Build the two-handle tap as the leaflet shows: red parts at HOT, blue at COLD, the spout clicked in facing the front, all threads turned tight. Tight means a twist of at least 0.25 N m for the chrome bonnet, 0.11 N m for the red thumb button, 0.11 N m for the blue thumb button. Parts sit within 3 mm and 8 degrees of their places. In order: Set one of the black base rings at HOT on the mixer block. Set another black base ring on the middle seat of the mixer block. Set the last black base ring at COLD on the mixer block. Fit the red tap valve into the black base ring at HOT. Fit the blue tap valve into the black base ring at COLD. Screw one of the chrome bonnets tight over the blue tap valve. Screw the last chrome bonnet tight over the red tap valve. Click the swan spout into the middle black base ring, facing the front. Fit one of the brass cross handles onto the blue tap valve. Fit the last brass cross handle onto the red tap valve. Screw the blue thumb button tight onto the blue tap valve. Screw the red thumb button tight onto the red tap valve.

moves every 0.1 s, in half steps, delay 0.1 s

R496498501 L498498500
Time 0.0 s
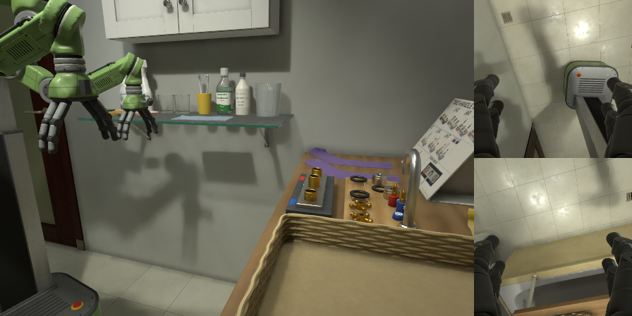C514 R410529416500600500553500585126t518426647i518574647m482574647r482426647e337484436 L403546534500600500447500415126t518574647i518426647m482426647r482574647e328505538

R496492501 L498492500
R496478499e502480500 L498478498e502482500
R498462498e502464498 L496462499e502466500
R496450499e502454498 L496452501e502456500
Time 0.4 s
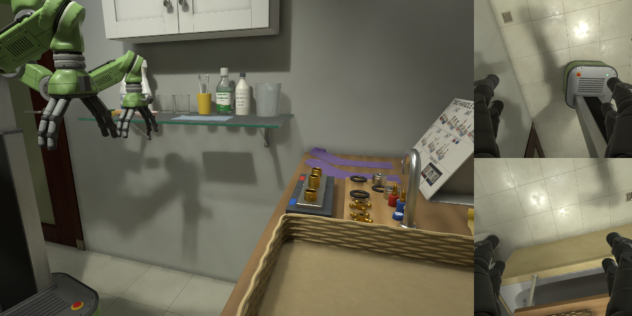C514 R410526416500600500553500585126t518426647i518574647m482574647r482426647e338482436 L403543534500600500447500415126t518574647i518426647m482426647r482574647e329503538

R496450501e502454500 L496450501e502454500
R496456501e502456500 L498456500e502458500
R496472501e500466500 L498472498e502468500
hold
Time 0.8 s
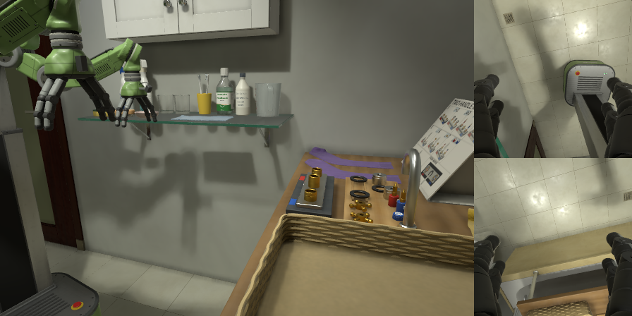C514 R410517416500600500553500585126t518426647i518574647m482574647r482426647e338472436 L403534534500600500447500415126t518574647i518426647m482426647r482574647e329494538

hold
L498498500
hold
hold
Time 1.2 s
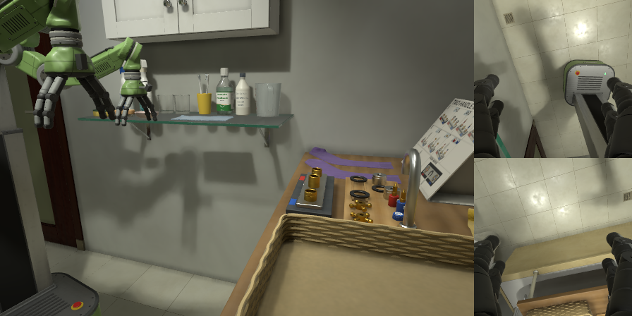C514 R410516416500600500553500585126t518426647i518574647m482574647r482426647e337471436 L403533534500600500447500415126t518574647i518426647m482426647r482574647e328492538

R478500502500504500500 L516498499t500495500i500505500m500505500r500495500
R458504501500510500500 L540498497t500490500i500510500m500510500r500490500
R435512501500518500500 L564498495t500488500i500512500m500512500r500488500
R419514504500526500500 L579498488t500490500i500511500m500511500r500489500
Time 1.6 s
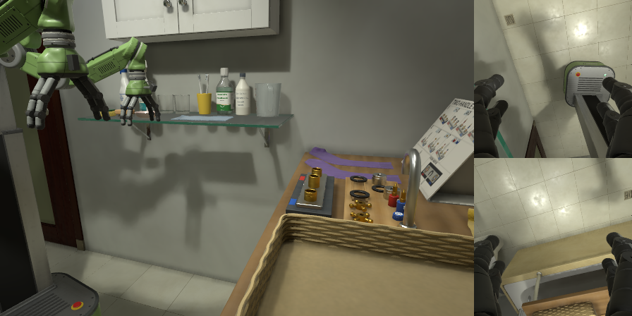C514 R405517416500600500557500582126t518426647i518574647m482574647r482426647e334474436 L409533534499600500447500415116t518566647i518434647m482434647r482566647e333492538

R407518504500532500500 L570498473t500493500i500511500m500511500r500489500
R401518505500536500500 L549496455t500495500i500511500m500511500r500489500
R401518503500534502500 L520496429t500495500i500511500m500511500r500489500
R407514504502528502500 L496496407t500494500i500511500m500511500r500489500e509502472
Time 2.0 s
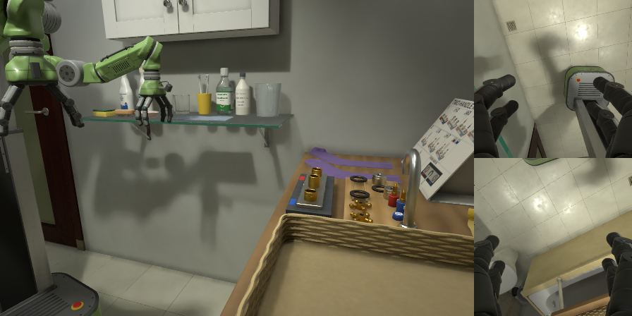C514 R386521417502600499575499567126t518426647i518574647m482574647r482426647e318485439 L423534527499600500447500415092t518556647i518448647m482448647r482552647e347489536

R425512503502522502500 L481496396t500493500i500511500m500511500r500489500e501504469
R447510501500516502500 L475498393t500492500i500512500m500512500r500488500
R472506501 L465500396t500491500i500512500m500512500r500488500
Re485456505 L458500402t500491500i500512500m500512500r500488500
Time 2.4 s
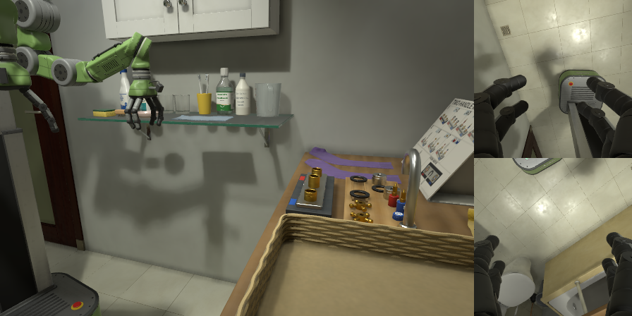C514 R372523418501600500583499555126t518426647i518574647m482574647r482426647e305489442 L419533505500600501447501415070t518547647i518461647m482461647r482539647e348489530

R498500500500500502500 L451500405t500491500i500512500m500512500r500488500
Re492454501 L445498410498502500500t500490500i500513500m500513500r500487500
L442496423498512500500t500488500i500506500m500506500r500494500
L441494441498528500500t500488500i500506500m500506500r500494500
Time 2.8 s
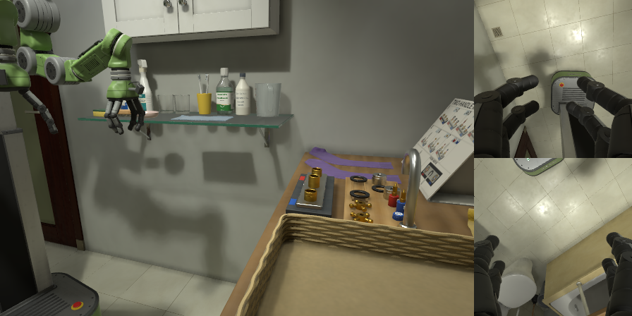C514 R372524418500600500584500555126t518426647i518574647m482574647r482426647e304489442 L409533485500600501446501416043t518535647i518476647m482476647r482524647e344487524

L439494478498552500500t500487500e470514505
L439492511498576500500t500488496i500520493m500520493r500480493
L439492533500590500500t500498500i500501500m500501500r500499500
L439490543500598502500t500500501
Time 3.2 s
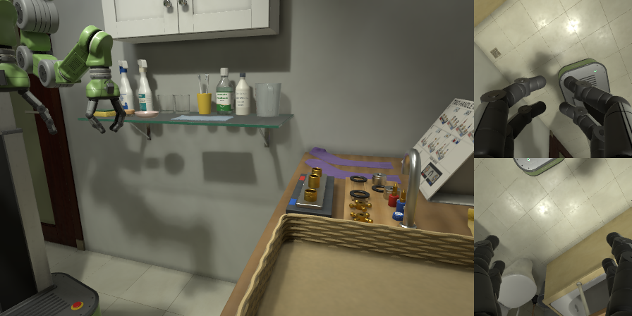C514 R372524417500600500583500555126t518426647i518574647m482574647r482426647e304489442 L396532481501600500416501446015t518519645i518488644m482488644r482512644e337490526

R498498502 L437492548500602502500
L437492546500602502500t500499500
L437492546502602502500
L439492545502600502500
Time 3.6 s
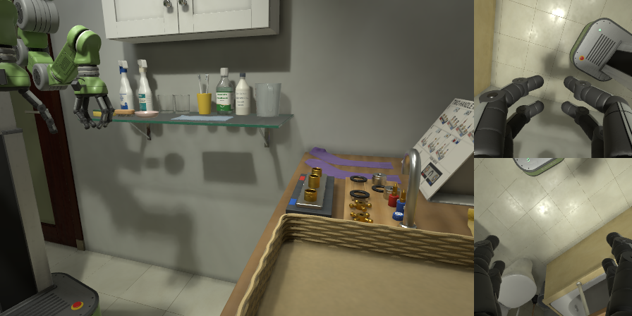C514 R372523418500600500583500555126t518426647i518574647m482574647r482426647e304489442 L383530490501600499402501517024t518520647i518480647m482480647r482520647e326492534

L441494543500600502500
L444498540500602502500
L450502537502602502500
L457506532502602502500
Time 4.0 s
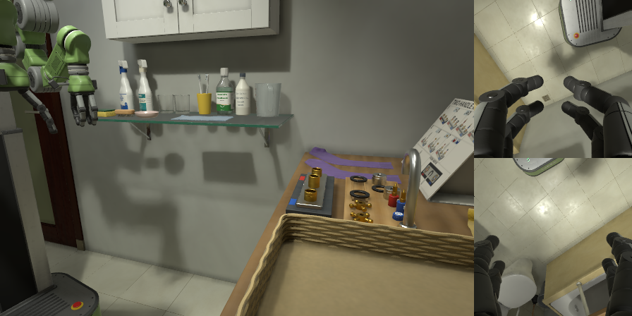C514 R372523418500600500583500555126t518426647i518574647m482574647r482426647e304489442 L372529498501600499432501573023t518520647i518480647m482480647r482520647e315494543

L462510527502602502500
L463512523502600500500
L465512522500600500500
L467512522500600502500
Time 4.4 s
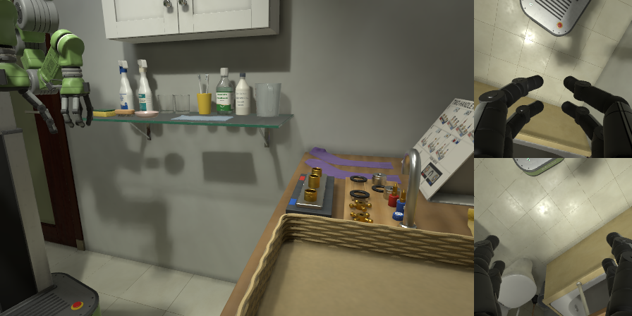C514 R372524418500600500583500555126t518426647i518574647m482574647r482426647e304489442 L363531504501600500509500600024t518520647i518480647m482480647r482520647e308497549

L467512520502602502500
L467512520502602500500
L467512520500598500500
L469510520500590500500
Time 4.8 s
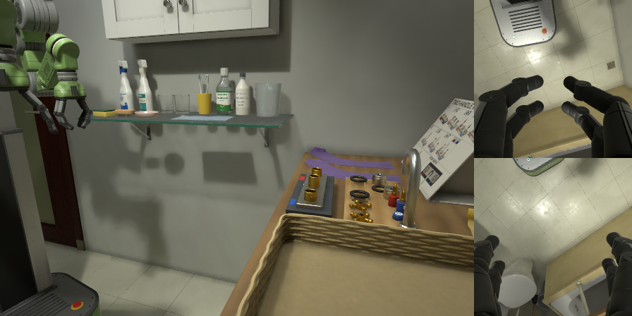C514 R372523418500600500583500555126t518426647i518574647m482574647r482426647e304489442 L356534508500600500575500567024t518520647i518480647m482480647r482520647e302499554

L476508514500572500500
L484506511500554502500
L491504506500528502500
hold
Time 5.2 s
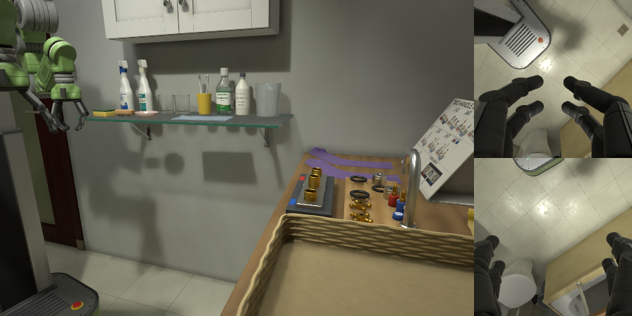C514 R372523418500600500583500555126t518426647i518574647m482574647r482426647e304489442 L352535511500600500597500524024t518520647i518480647m482480647r482520647e298501558

hold
L498498500502500500500
hold
hold
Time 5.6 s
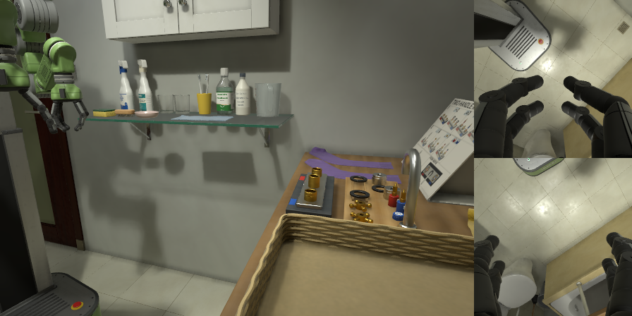C514 R372524418500600500583500555126t518426647i518574647m482574647r482426647e304489442 L352536511499600501597500523024t518520647i518480647m482480647r482520647e298501558

hold
hold
R496498501 L496500501
L494498501
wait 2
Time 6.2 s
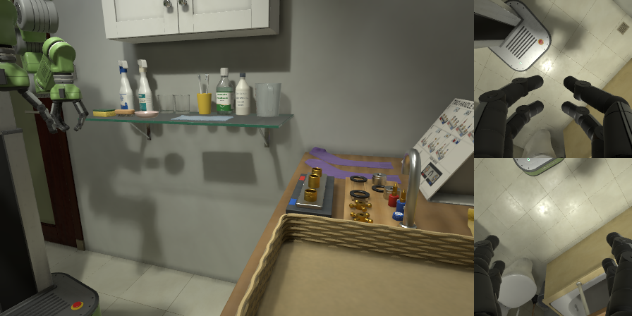C514 R372523418500600500583500555126t518426647i518574647m482574647r482426647e304489442 L351535511500600501597500523024t518520647i518480647m482480647r482520647e298500558

L498500502
hold
B501500500
B504500502
B508500504
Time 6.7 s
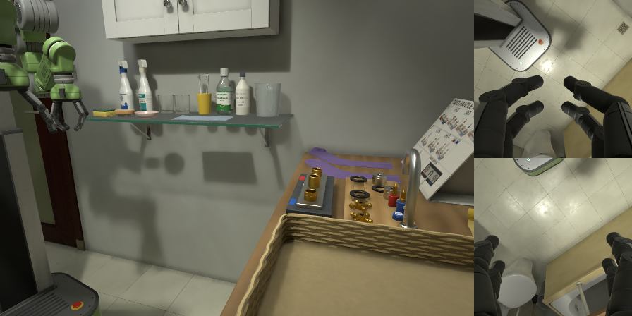C514 R372523418500600500583500555126t518426647i518574647m482574647r482426647e304489442 L352535511500600501597500523024t518520647i518480647m482480647r482520647e298500558

B513499506
B518499508
B522499511
B526499513
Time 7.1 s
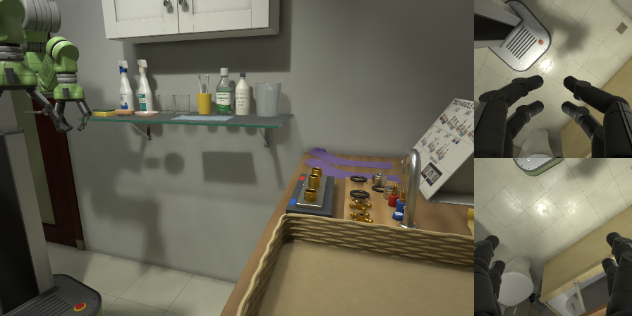C514 R378523416501600500582500557126t518426647i518574647m482574647r482426647e309489439 L356535509500600501597500525024t518520647i518480647m482480647r482520647e301500556

B531499515
B535499516
R500500500 B538499518
B541499519
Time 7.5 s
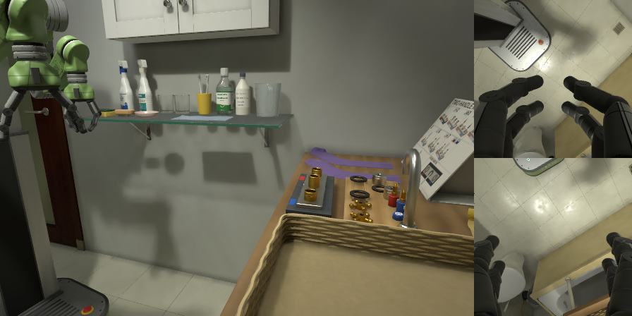C514 R394523413501600500580500560126t518426647i518574647m482574647r482426647e323489434 L367535505500600501596500530024t518520647i518480647m482480647r482520647e310500550

B544498521
B548498523
B551499525
B554499526
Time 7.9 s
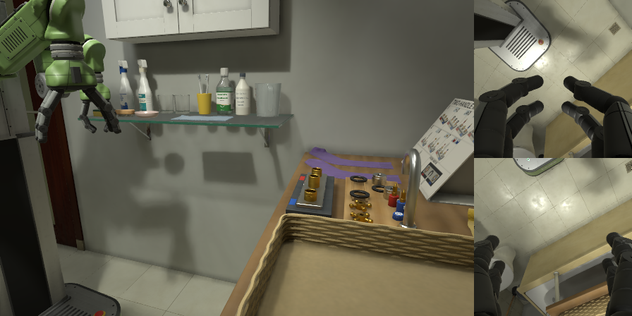C514 R416523411501600500576500566126t518426647i518574647m482574647r482426647e343489426 L384535501500600501593500536024t518520647i518480647m482480647r482520647e323500541

B556498526
B558498527
B560499528
B561499529
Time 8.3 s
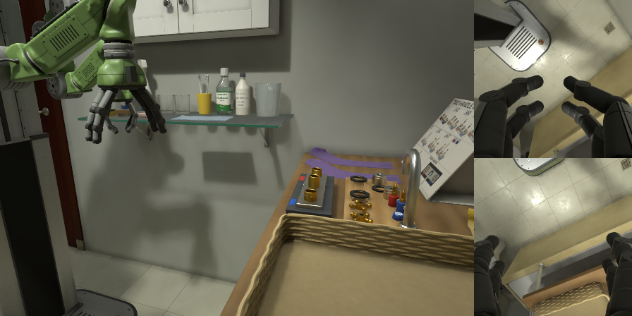C514 R444523409500600500570500571126t518426647i518574647m482574647r482426647e370489419 L405535496499600501590500543024t518520647i518480647m482480647r482520647e340500532

B562498530
B563498531
B564499531
B564499530
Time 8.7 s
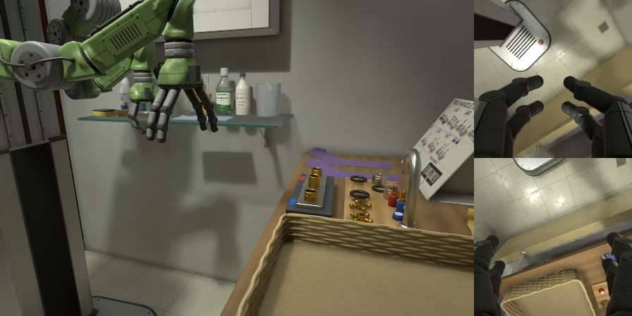C514 R471523410500600500564500577126t518426647i518574647m482574647r482426647e399489413 L425535493499600501587500550024t518520647i518480647m482480647r482520647e360500523

B564499530
B564498530
B563498530
B561499530
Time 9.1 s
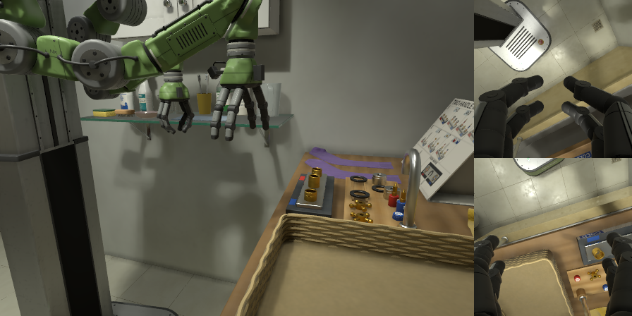C514 R507523414500600500556500583126t518426647i518574647m482574647r482426647e431489410 L452535492499600500581500559024t518520647i518480647m482480647r482520647e382500516

B560499529
B558499528
B556498527
B554498526
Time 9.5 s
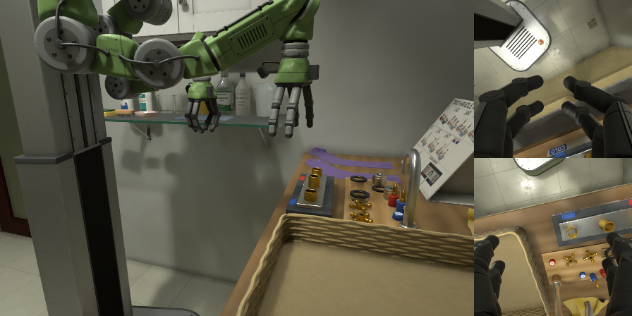C514 R535523420500600500549500587126t518426647i518574647m482574647r482426647e460489410 L474535494499600500576500565024t518520647i518480647m482480647r482520647e402500512

B552498524
B549499523
B546499522
B543499521
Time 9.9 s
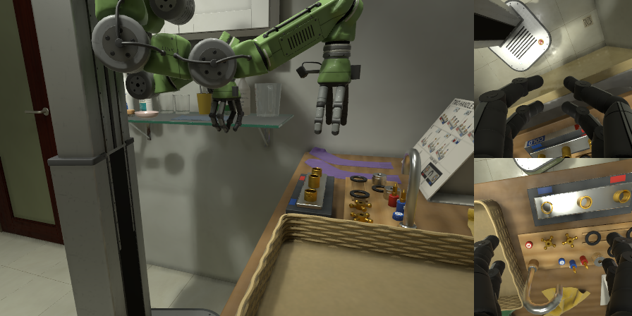C514 R560524427500600500542500591126t518426647i518574647m482574647r482426647e486489412 L493535496499600500571500571024t518520647i518480647m482480647r482520647e420500509

B539499519
L496500501500500498500 B535499517
B532498515
B528498513
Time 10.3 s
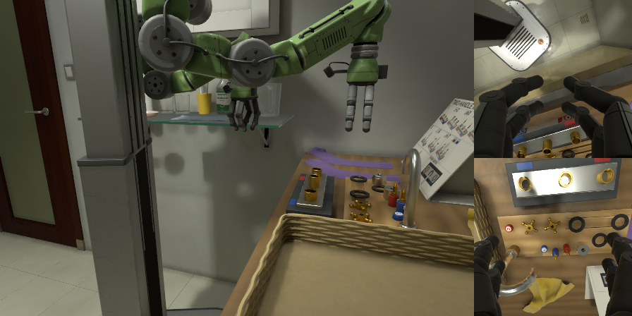C514 R577524434500600500537500593126t518426647i518574647m482574647r482426647e505489415 L507536500500600500567500574024t518520647i518480647m482480647r482520647e434500508

L497498496 B523499511
B518500509
B514500507
B511499505
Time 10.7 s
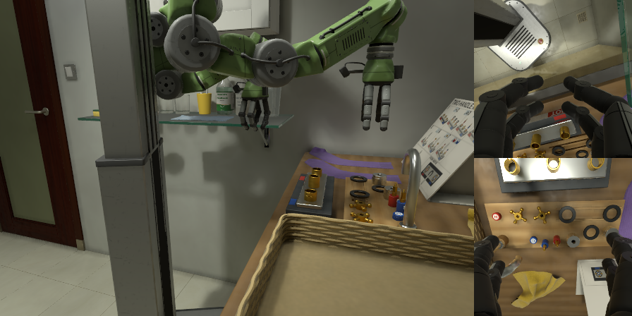C514 R587524438500600500534500594126t518426647i518574647m482574647r482426647e517489417 L515535501500600500564500577024t518520647i518480647m482480647r482520647e442501507

hold
hold
hold
hold
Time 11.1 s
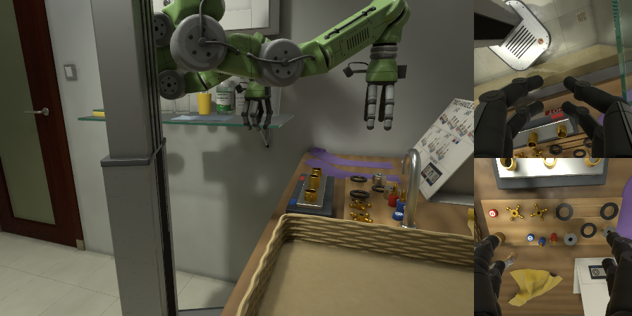C514 R589523439500600500534500594126t518426647i518574647m482574647r482426647e520489418 L517535501500600500564500577024t518520647i518480647m482480647r482520647e445501507

hold
hold
hold
hold
